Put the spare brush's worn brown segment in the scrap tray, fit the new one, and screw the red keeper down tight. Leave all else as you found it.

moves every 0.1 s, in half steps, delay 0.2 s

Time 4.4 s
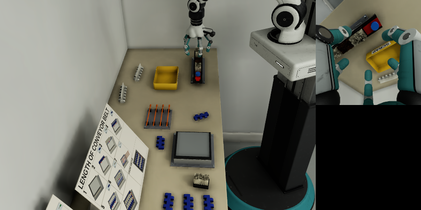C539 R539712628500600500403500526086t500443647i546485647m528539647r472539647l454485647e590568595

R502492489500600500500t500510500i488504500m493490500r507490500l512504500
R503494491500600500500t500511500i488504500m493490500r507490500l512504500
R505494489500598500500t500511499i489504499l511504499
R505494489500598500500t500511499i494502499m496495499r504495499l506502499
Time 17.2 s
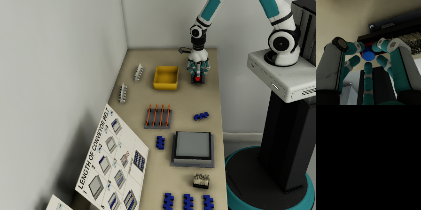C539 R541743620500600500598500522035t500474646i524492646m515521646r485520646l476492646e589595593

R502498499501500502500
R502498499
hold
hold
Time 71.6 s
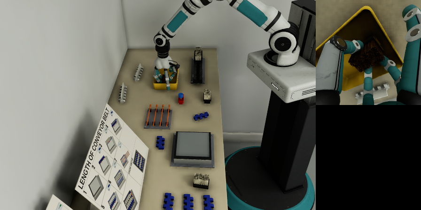C539 R494753624500600500401500511036t500471647i589471645m517520647r486519646l411471645e562619597

R502470499t500490500i513496493m505510500r492511501l484495491
R502448499i513496492m505509500r494509501l484495490
R503430498t500496500i512496491m503506500l486495490
R506424487500498500500i511496491l491497493
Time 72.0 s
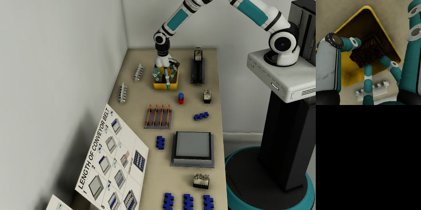C539 R494747624500600500401500511057t500462646i600468639m521528646r478529647l398467638e564616596

R508430468500492500500l494498495
R512456435500484500500i505498496m500501500l497499497
R518484404500478500500i503499497r500501500
R520498390500474500500l498499498
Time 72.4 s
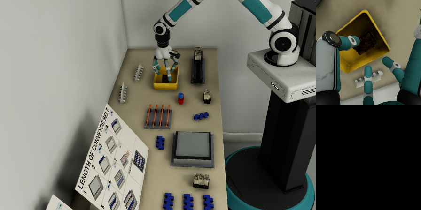C539 R495734617499600500400499505061t500461646i611464631m523531647r477531647l389464631e571607591

R522498389500472500500l497499498
R522498389500472500500l496499496
R522500389500472500500l498500498
R520500390499472498500i500500501
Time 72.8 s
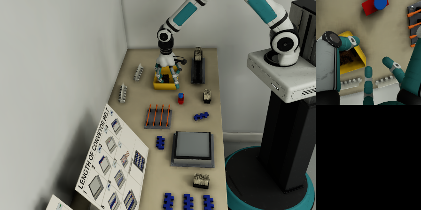C539 R500734593499600500401499485062t500461646i612464629m523531647r477532647l388464630e574602580

R520498390499472498500
R520500390497472499500i500500501
R520500390498474501500
R521500392500474500500
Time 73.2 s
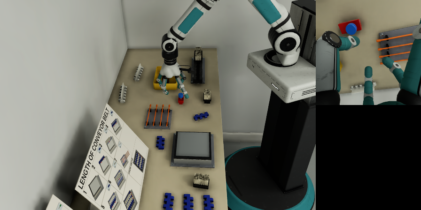C539 R504734573500600501406500467062t500461646i613463629m523531647r477532647l387464629e576600572

R520498390500472500500i501500499
R520498390497472499500
R521500392497472499500
R520500393498474501500i502499498
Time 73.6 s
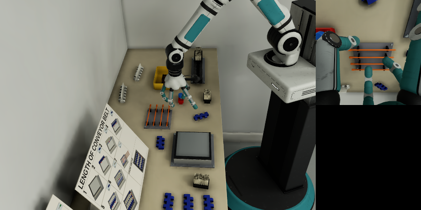C539 R509734546500600501416500446062t500461646i611464631m523531647r477532647l387464629e579598560

R519500391500474500500
R520498390499472498500
R521500392497472499500i501500499
R520500393498472501500
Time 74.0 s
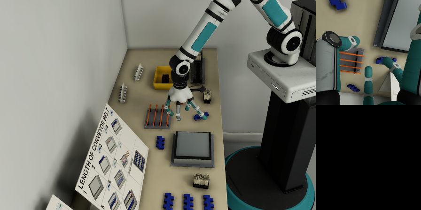C539 R513735522500600501428500431062t500461646i613463629m523531647r477532647l387464629e580600550

R520498393498472501500
R520498393499474498500
R520498393499474498500i502499498
R520500393498472501500
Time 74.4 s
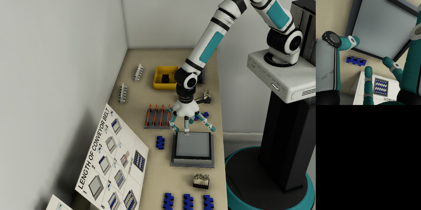C539 R517735498500600501444500417062t500461646i611464631m523531647r477532647l387464629e581603539

R521500392498472501500
R520498393497472499500i500500499
R520498393499472498500
R520498393500474500500
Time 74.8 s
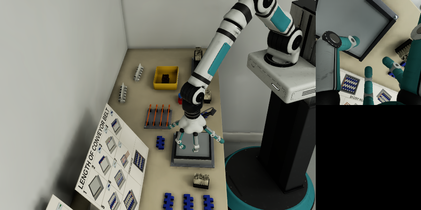C539 R522735475500600500462500408062t500461646i613463629m523531647r477532647l387464629e582608528

R521502395498474501500
R516518412498478501500i500500501
R513534436497484499500
R507538467497490499500i500500501
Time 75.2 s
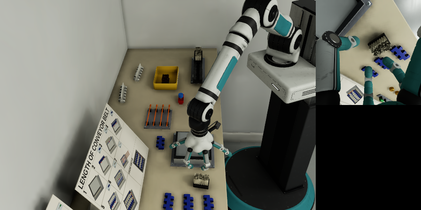C539 R526737453499600501480501402062t500461646i613463629m523531647r477532647l387464629e582617517

R502530492
R502516503
Ri501500499
hold
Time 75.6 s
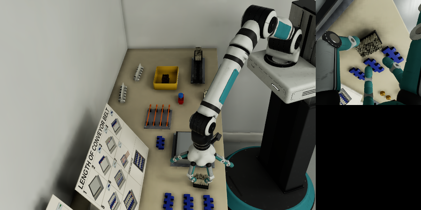C539 R527743448500600500484500401062t500461646i612464630m523531647r477532647l387464629e581623513

hold
hold
Ri502499498
R501496504
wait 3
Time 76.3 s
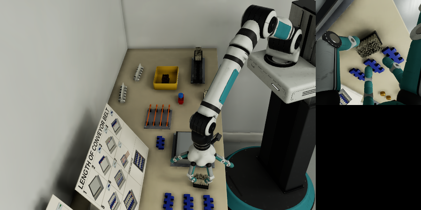C539 R527743448500600500484500401062t500461646i613463629m523531647r477532647l387464629e581622513

R501502502500504500500
R501506502500506500500
R502516499500510500500
R502526496500512500500
R503534498500508500500
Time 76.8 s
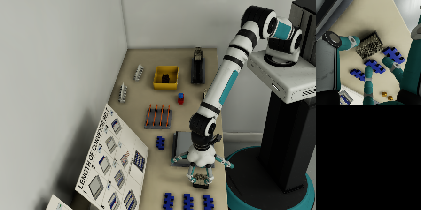C539 R527745448500600500480500402062t500461646i613463629m523531647r477532647l387464629e581624512

R501534502
R502528503
R501518502
R501508502
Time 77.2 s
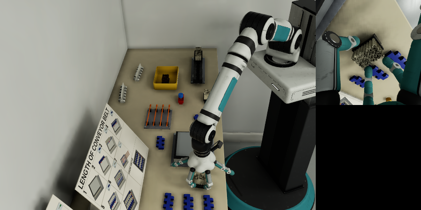C539 R527753447500600500476500403062t500461646i613463629m523531647r477532647l387464629e579628510

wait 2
R502498503
Rt500501500m499499500r501498500
Rt500504500m497496500r503495500
Rt500508500m495493500r505492500
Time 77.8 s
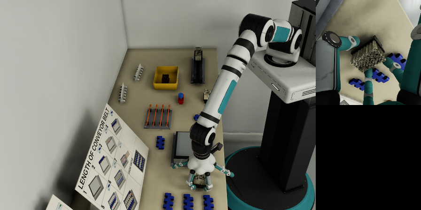C539 R527754447500600500476500403062t500461646i613463629m523531647r477532647l387464629e579629510

Rt500510500m494491500r506491500
Rt500511500m493490500r507491500
Rt500511501m493490500r507490500
Rt500511501m494492500r504495500
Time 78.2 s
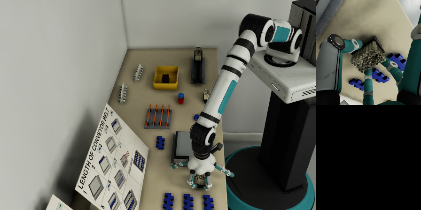C539 R527754447500600500476500403041t500471646i613463629m517523647r483523647l387464629e579629510

Rt500503498m498497498r502496498l501500500
Rt500512492i497501502m495491494r505491494l504501504
Rt500519487i494502505m492485490r509484490l506501505
R501494502t500522487i492503507m492484490r509483490l506502505
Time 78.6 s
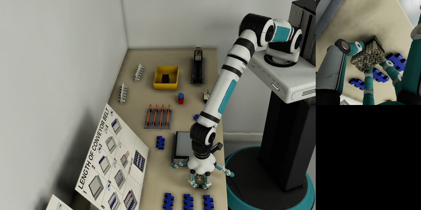C539 R527754447500600500476500403034t500474648i613463629m513520648r486520648l388464629e579629510

R501484502t500522488i494502505m493483490r508482490l506502505
R501468502i496501503m495482491r506481490l506502505
R502450503t500520489m496481491r504481490l506502504
R503436508500502500500i499500501r504480490l506502504
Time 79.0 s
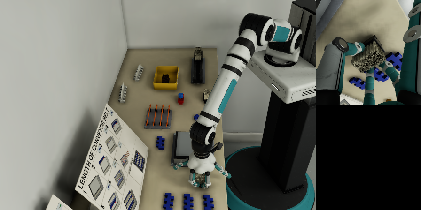C539 R527751447500600500476500403031t500475646i601467639m510521646r490521646l395466636e579627511

R503434527500506500500m497481491r503480490l506502504
R505442550500514500500m498480491l507502504
R507464582500522500500
R508484605500528500500m499480491r502479490l506502504
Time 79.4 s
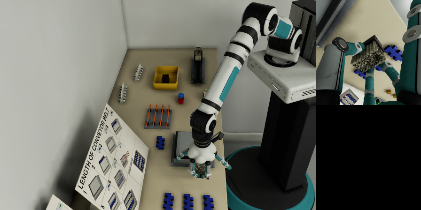C539 R527739452500600500471500404031t500475646i600467640m510520646r490520646l402468641e582617516

R510496616502530499500i499500500r501479491l506502503
R512498615502530499500
R511498613500530500500i498501501m500482492r500479491l502501501
R511498613500530500500i496502503l501500500
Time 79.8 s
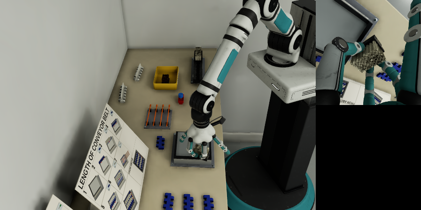C539 R529737475500600500452500412030t500474646i599468640m510519645r490519646l410471645e584606528

R510498616502530499500i495502503m501482493
R510498616502530499500
R510496616501530502500t500522488i499500501m502482493r499480491
R511496613501530502500i498501501
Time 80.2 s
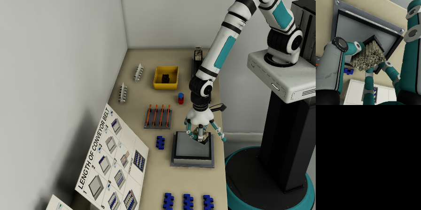C539 R530737500500600500433500426030t500474646i594469643m511518646r489519646l411471645e586599540

R511498613502530499500i499500500m502482493r499479491
R512498615502530499500i502499499m502483493
R512498615500530500500i500500499
R512498615500530500500
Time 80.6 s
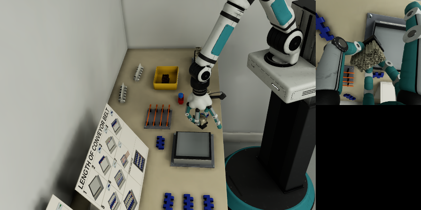C539 R532737524500600500418500442031t500474646i594469643m512518646r487518647l411471645e589594551

R509498614503530501500i500500499m502483493
R509498614503530501500i497501501m503483493r500480491
R509498614500530500500
R510498616500530500500
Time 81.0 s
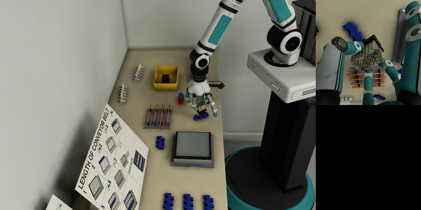C539 R534737548500600500408500462031t500473646i593470643m512518646r487518647l411471645e591591561

R512498615503530501500
R511498613503530501500
R511498613502530499500
R509498614502530499500
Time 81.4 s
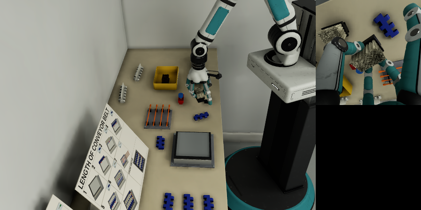C539 R536737572500600500401499484032t500473646i590471644m513518646r486518647l411471645e593590571

R509498614502530499500
R510504609501528502500
R508518588501520502500i499501501m502483493r499479490
R506532563502512499500
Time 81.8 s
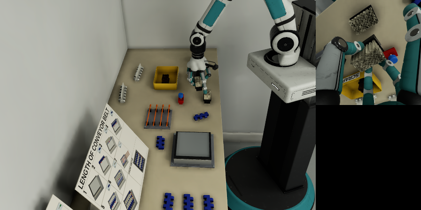C539 R537737596500600499400500506032t500473646i590471644m513518646r486518647l411471645e593590581

R502534539
R500528522
R501514509
hold
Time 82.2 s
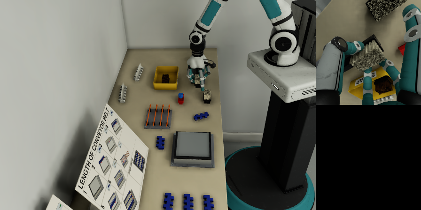C539 R538744606500600500401500511032t500473646i589471645m514517646r485518647l411471645e587594587

hold
hold
hold
R502498499
Rt500524487m503484494r502480490
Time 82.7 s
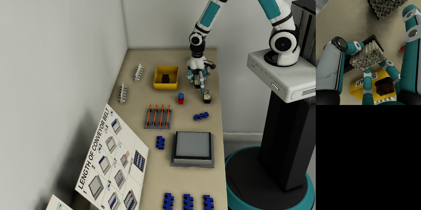C539 R538745606500600500401500511032t500473646i589471645m514517646r485518647l411471645e586595587

R502500499
R502500499
R502498499
hold
R503498501499500503500
hold
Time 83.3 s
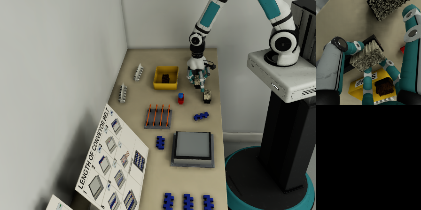C539 R538745606500600500401500511033t500473646i589471645m514518646r485518647l411471645e586595587

R502496503499500506500
R501496504497498509500
R502496506497496509500
R503496505498498508500
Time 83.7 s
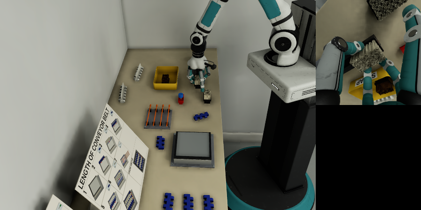C539 R538745606496600499401496510033t500473646i589471645m514518646r485518647l411471645e588594587

R503496505499498506500
R502498506
R501498509m501484493r503480490
R502498511
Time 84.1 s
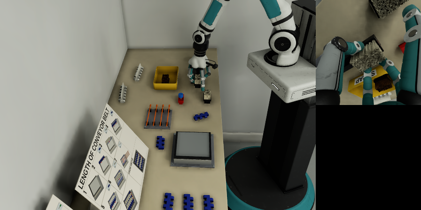C539 R538744607492600497401492509033t500473646i589471645m514518646r485518647l411471645e589593588

R504498509
R503498508
R502498506
hold
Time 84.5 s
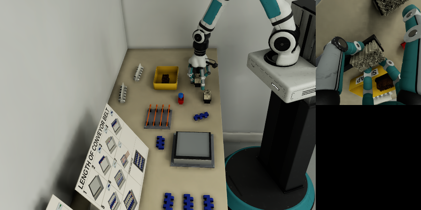C539 R538744609492600497401492509033t500473646i589471645m514518646r485518647l411471645e589594589

hold
hold
R504498514
R506498530
R508498552
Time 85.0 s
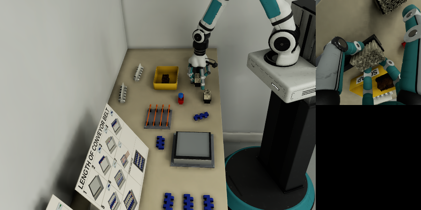C539 R538744610492600497401492509032t500473646i589471645m515517646r485517647l411471645e589594590

R511498567r504482491
R512496576
R513494578
R513496578
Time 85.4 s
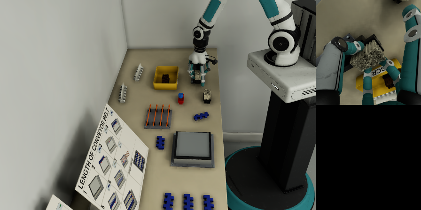C539 R539745621492600497401492509032t500473646i589471645m515518646r485517647l411471645e590595596

R512496579
R513496578
R512496576m499484493
R512496564
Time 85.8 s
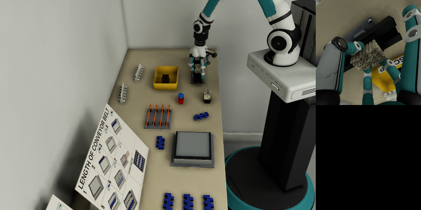C539 R541744638492600497401492509032t500473646i589471645m515518646r485517647l411471645e590598604

R510496551
R506496534
R504496521
R504496509
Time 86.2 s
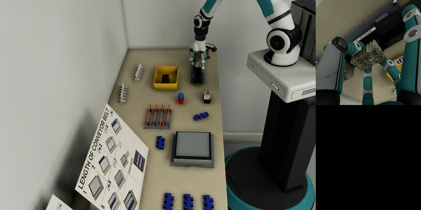C539 R543744651492600497401492509032t500474646i589471645m515518646r485517647l411470645e591601609

hold
Rm498483493r505482491
hold
R503498498t500518491m498488495r505488494
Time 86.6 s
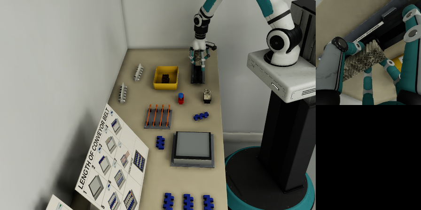C539 R543744653492600498401492509033t500474646i589471645m515518647r486518647l411470645e591601610

Rt500506497m499496498r501495498
Rt500499500m501500500r499500500
Rm501500500r499500500
Rt500499500m501500500r499500500
Rm501500500r499500500
R502496499t500497499m502502499r498502499
R502486499502500499500t500493500i508497496m505506499r494507499l492497496
